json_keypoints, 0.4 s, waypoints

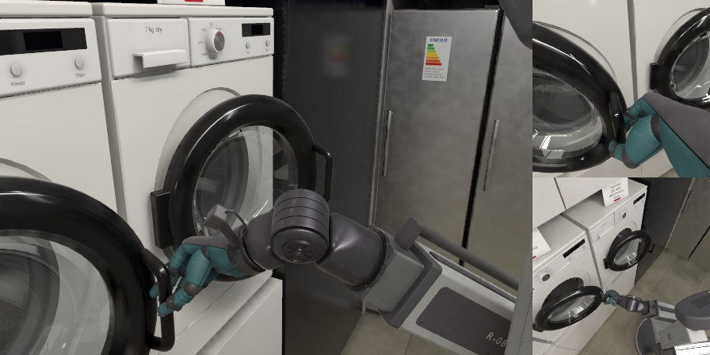R 200 591 1321, -7 70 -71, 99 10 0, 24, tips 15 28 122, 21 67 123, 4 67 123, -13 67 119, -28 69 108. Camera -349 607 1686, 90 -27 -34, -29 -96 0
{"arm": {"points": [208.1, 506.4, 1406.4, 178.2, 588.5, 1321.3, 221.5, 593.0, 1321.5], "thumb": [14.8, 28.3, 122.0], "index": [20.7, 66.9, 123.3], "middle": [4.3, 66.7, 122.5], "ring": [-12.7, 67.3, 119.3], "little": [-28.0, 68.6, 107.9]}}

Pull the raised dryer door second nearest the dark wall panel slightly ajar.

{"arm": {"points": [202.2, 505.9, 1407.3, 172.7, 587.3, 1321.6, 215.6, 591.6, 1321.7], "thumb": [14.9, 27.4, 122.0], "index": [20.7, 66.8, 123.5], "middle": [4.3, 66.5, 122.4], "ring": [-12.7, 66.7, 119.3]}}
